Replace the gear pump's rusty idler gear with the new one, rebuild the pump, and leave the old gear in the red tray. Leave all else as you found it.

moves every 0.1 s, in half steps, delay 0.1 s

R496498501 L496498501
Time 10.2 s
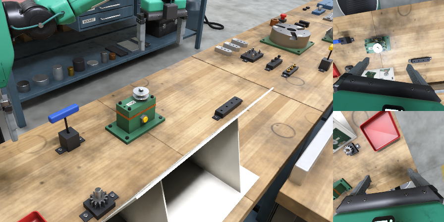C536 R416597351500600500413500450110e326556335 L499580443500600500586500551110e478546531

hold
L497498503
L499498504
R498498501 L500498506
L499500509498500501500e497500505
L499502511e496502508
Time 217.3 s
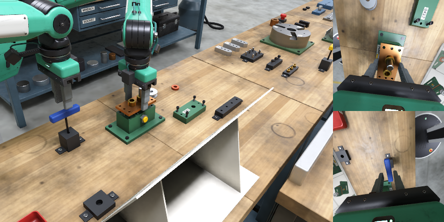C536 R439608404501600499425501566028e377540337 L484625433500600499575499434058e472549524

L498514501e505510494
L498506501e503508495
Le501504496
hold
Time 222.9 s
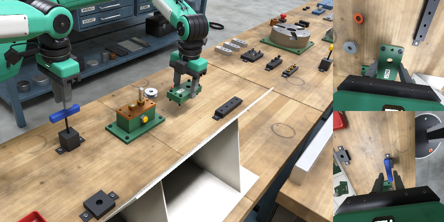C536 R439608404500600499425501566028e377540337 L519622452500600500575499434056e474556532

L412428492e485464517
L412432486e486466509
L414448467e492472488
L417468444e497474463
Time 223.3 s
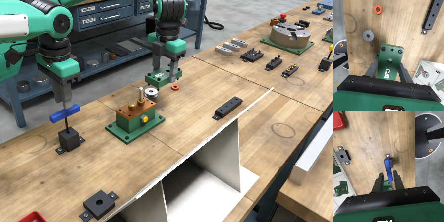C536 R439608404501600499425501566028e377540337 L502608450501600499575499434056e470548538

L424484432e501478445
L434492431e502484441
L449496445e503492449
L464494465e501496464
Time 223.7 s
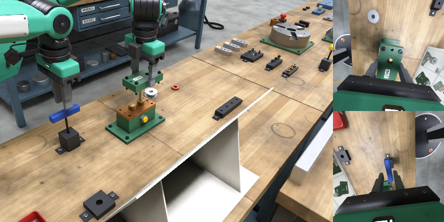C536 R439608404500600499425501566028e377540337 L487607436500600500575500434056e469543529

L481492485e502498480
L492492496e501500491
L498494501e503504495
Le501502496
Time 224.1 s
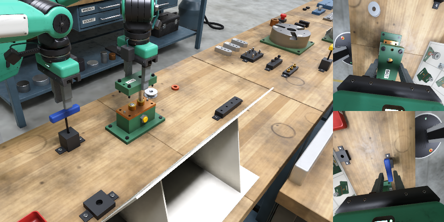C536 R439608404501600499425501566028e377540337 L484607433500600500575499434056e469542525

hold
hold
hold
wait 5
L498506501
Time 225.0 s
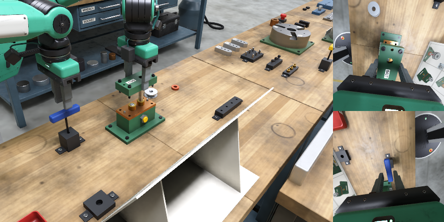C536 R439608404501600499425501566028e377540337 L484607433500600499575499434056e469542525

L498518501
L498520501
L498516501
L496520499
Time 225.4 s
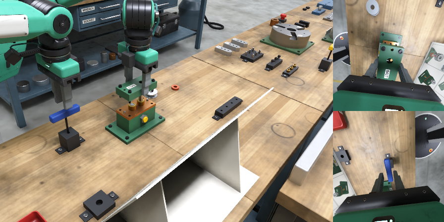C536 R439608404501600499425501566028e377540337 L484611433500600499575500434056e470544525

L496526499e506512492
L496530501e506514492
L498530501e506514492
L498526501e506514492
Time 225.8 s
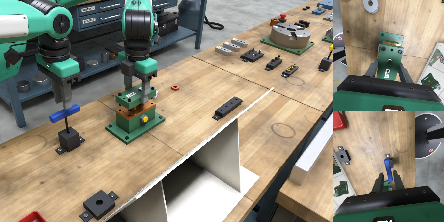C536 R439608404501600499425501566028e377540337 L484619433500600500575500434056e471547524

L496520501e506514492
L496516499e505512494
L496512499e504510492
L498504501e502504493
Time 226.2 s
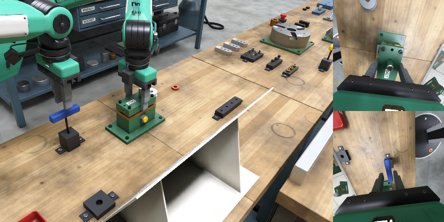C536 R439608404501600499425501566028e377540337 L484625433500600499575499434056e472549524

hold
hold
hold
R498498501500500500517 L498502501500500500524
hold
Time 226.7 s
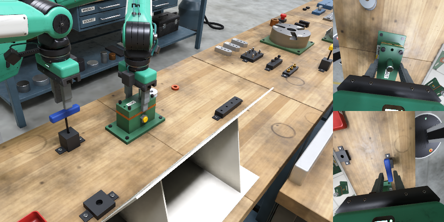C536 R439608404501600499425501566028e377540337 L484625433500600500575500434056e473550523

hold
hold
R496506499501500497500 L496490501
R493520498503500497500 L496472501
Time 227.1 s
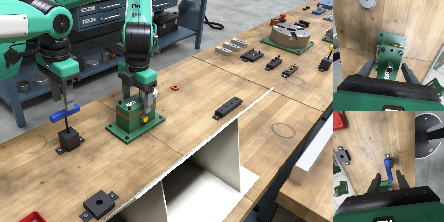C536 R439608404500600499425501566045e377540337 L484626433500600500575500434080e473550523

R492540496503498497500 L498450501
R495556497503498497500 L497432499
R496566499 L502424508e487470506
R497568503 L511428522e486470517
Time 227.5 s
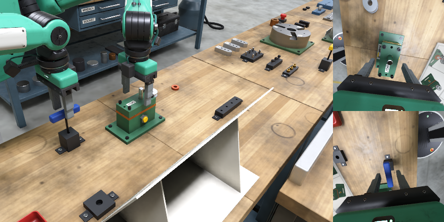C536 R439616403503600501424501566045e377545334 L484617433500600500575500434080e471547524

R499558504 L520456544
R501544502 L534496567
R500526500 L543526581e500526565
L544536585e498530566
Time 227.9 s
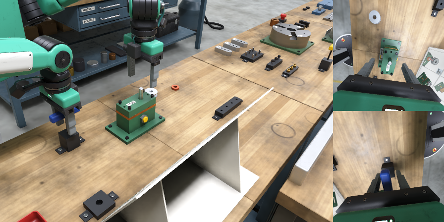C536 R439628404503600502424501565045e380551334 L489608441500600499575499434080e469544533

L542534585e495530564
L544536585e492530561
L543534583e491530557
R498498501 L544534585e490532556
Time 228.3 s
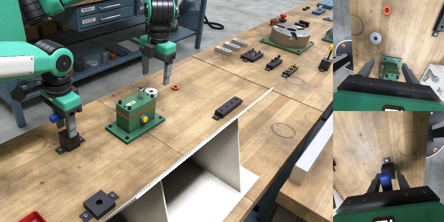C536 R439630404503600502424501566045e380551334 L498616459500600499575500434080e468550547

R498498501 L544534585e488530554
L544534585e488530548
L543534581e487528544
L541532577e487526538
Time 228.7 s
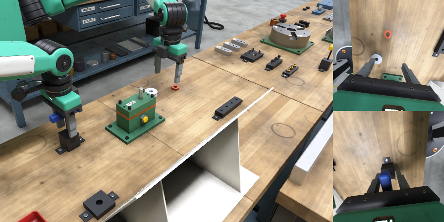C536 R439630404503600502424501566045e380551334 L508624478500600499575500434080e465557560

L533526563e490522528
L522516543501500497500e493516519
L512506524e498506507
L503502510
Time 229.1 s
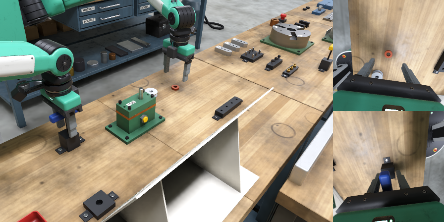C536 R439630404503600502424501565045e380551334 L516630491500600500575500434080e462561567

hold
hold
hold
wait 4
R497498499502500499460
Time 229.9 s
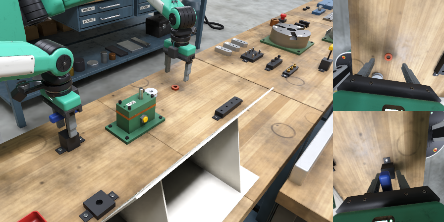C536 R439630404503600502424501566045e380551334 L517630493501600500575500434080e462562568

R497498499502500499460
R497498499500500500460
hold
hold
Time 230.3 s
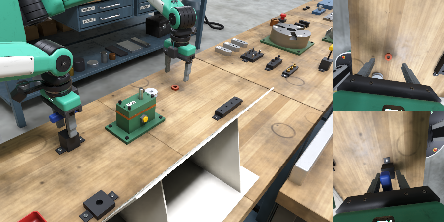C536 R439630404503600502424501565045e380551333 L517630493501600500575500434080e462562568

hold
R497500499500500500473
hold
R498496501
R498484501496500501500
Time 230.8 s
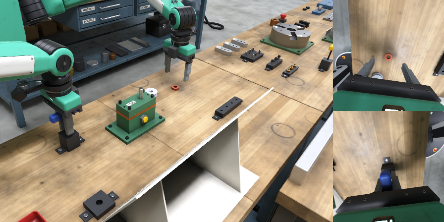C536 R439630404503600502424501565017e380551333 L517630493501600500575500434080e462562568

R498466501495496504500
R498446501497474503500
R498432501498448501500e494478506
R498422501498428501500e490478503
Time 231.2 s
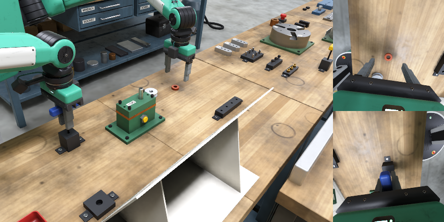C536 R439623404501600500420501559017e380549335 L517630493501600500575500434080e462562568

R501418504500420500500e495486504
R514432510501416502500e509498510
R529452518500414500500e528506521
R541472529500414500500e541512529
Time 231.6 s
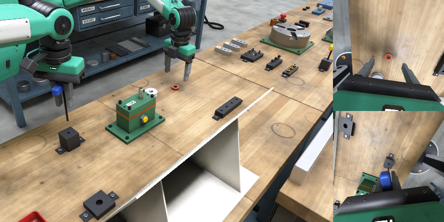C536 R440607405501600500400501506017e379545336 L517630493501600500575500434080e462562568

R546478534500414500500
R549482535500414500500
R548484533500414500500
R548484533500414500500
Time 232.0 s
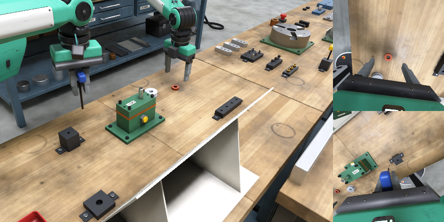C536 R450602412500600500416500446017e388548343 L517630493501600500575500434080e462562568

R548482533499414498500e542512545
R549484535499414498500e541510550
R547482535500416500500e539512551
R544484532500418500500e537514549
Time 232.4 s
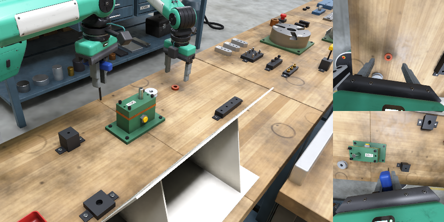C536 R461599419500600499464499407017e397551352 L517630493501600500575500434080e462562568

R543486528502426499500
R530488522499444498500
R519490515499462498500
R506494506499480498500
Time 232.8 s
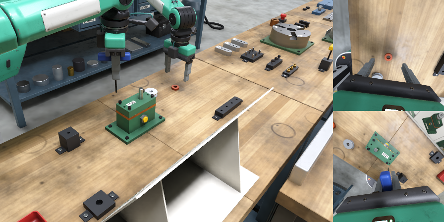C536 R471596425500600499516499401017e404553362 L517630493501600500575500434080e462562568

R500496500
hold
hold
hold
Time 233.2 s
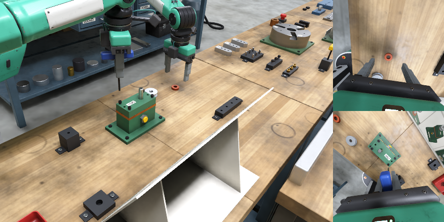C536 R472596426501600499525499403017e405553363 L517630493501600500575500434080e462562568

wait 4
R489500493500518500500
R479502486502540499500
R467502477502564499500
R459502471500584500500
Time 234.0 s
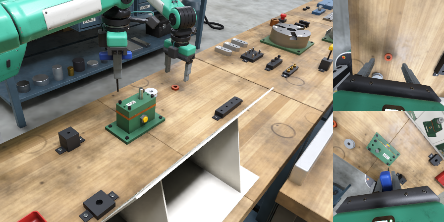C536 R470596425501600499511499401017e404553361 L517630493501600500575500434080e462562568

R454504466500598500500e466478460
R451506465500602500500
R451504463502604499500
R451504463502606499500
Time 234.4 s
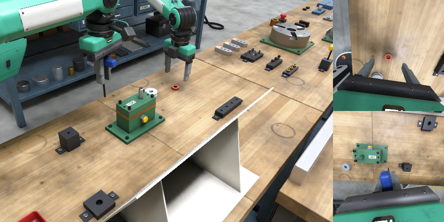C536 R461598418501600499446500416017e396549352 L517630493501600500575500434080e462562568

R451504463501606502500e459478465
R451504465501606502500e459474469
R449506466500606500500e456476468
R449512464500604500500e454478468
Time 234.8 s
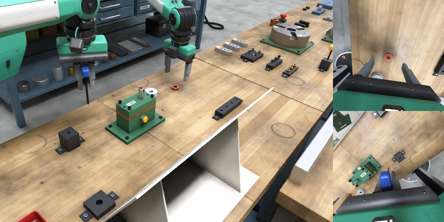C536 R451599411500600500402500478017e387544344 L517630493501600500575500434080e462562568

R445528465500600500500e454484468
R444542469500592500500e461494470
R453542477500570500500e472500477
R468530485500546500500
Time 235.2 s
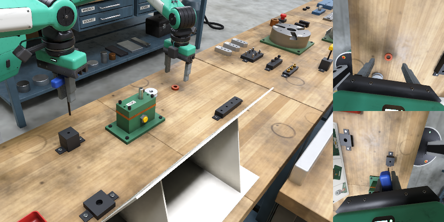C536 R440605404501600499413501549017e377540337 L517630493501600500575500434080e462562568

R484516495500522500500
R493504498500508500500
hold
R497498499
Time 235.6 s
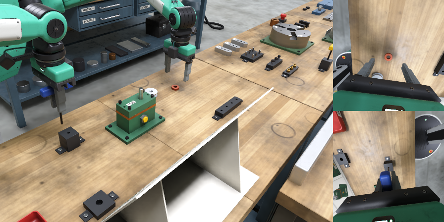C536 R437610402500600499425501566017e375540335 L517630493501600500575500434080e462562568

hold
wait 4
R503492503500484500500
R511484509500466500500
R519476515500446500500
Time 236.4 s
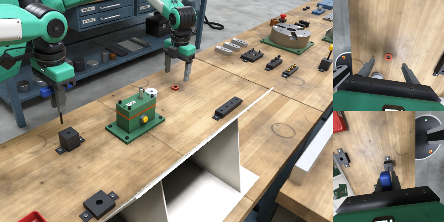C536 R437609402500600499422501563017e375540335 L517630493501600500575500434080e462562568

R527470519500430500500
R533468523500418500500e532510521
R535468525500414500500e536508526
R538474528500412500500e540516527
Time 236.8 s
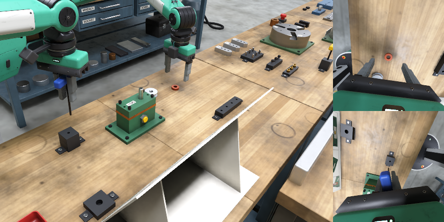C536 R443604406500600499402500519017e381542338 L517630493501600500575500434080e462562568

R541484529500412500500e543522530
R541490531500412500500e544524532
R544490532501412497500e543522535
R544490532501412497500
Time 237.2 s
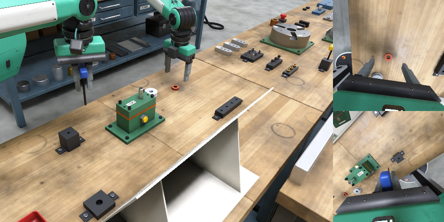C536 R452600413500600499411500455017e389546345 L517630493501600500575500434080e462562568

R543490530500410500500
R543490530500410500500
R544492532500412500500
R541492531499416498500
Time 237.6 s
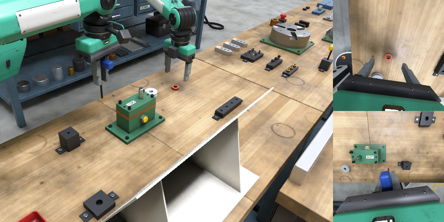C536 R462598419500600500456500410017e398550353 L517630493501600500575500434080e462562568

R538492528499422498500e531510545
R527492519499440498500
R517494514500460500500
R506496506500480500500
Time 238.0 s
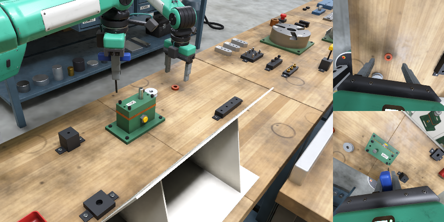C536 R471597425500600499510499401017e404553361 L517630493501600500575500434080e462561568

hold
hold
hold
R497498499
hold
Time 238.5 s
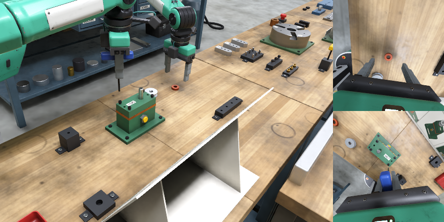C536 R472596426500600499519499402017e405553363 L517630493501600500575500434080e462561568

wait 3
R497504499502490499500
R497512499502480499500
R497520499500470500500
R498524501500464500500
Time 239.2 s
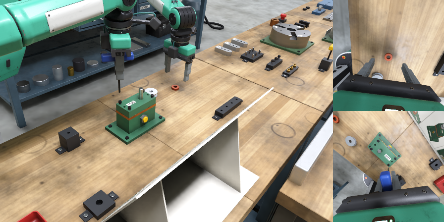C536 R472598426500600500526500403017e405554362 L517630493501600500575500434080e462561568

R498524501500472500500
R497524499499484498500
R496520499
R496514499500498500500
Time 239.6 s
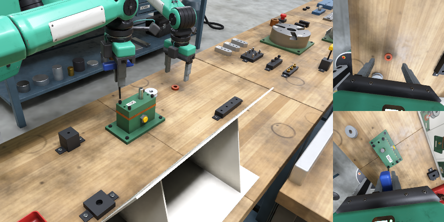C536 R472604426500600500544500410017e406558362 L517630493501600500575500434080e462561568

R497508499
hold
hold
R497500499500526500500
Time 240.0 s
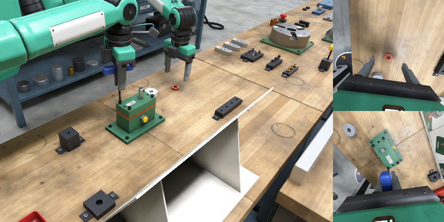C536 R472606426500600500545500411017e406559361 L517630493501600500575500434080e462561568

R497500499500554500500
R497500499500578500500
R497500499500596500500e497486503
R497500499500604500500
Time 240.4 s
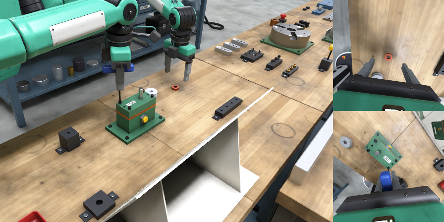C536 R472606426500600500513500401017e406558362 L517630493501600500575500434080e462561568

R497500499500606500500
R497500499499604498500
R497500499499604498500
R497500499500604500500e495480506
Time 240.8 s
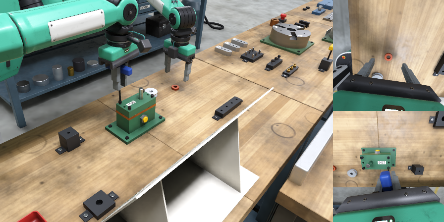C536 R472606426500600500440500420017e405555362 L517630493501600500575500434080e462562568

R497500499500606500500
R497500499499604498500
R496500499499604498500
R497500499500604500500
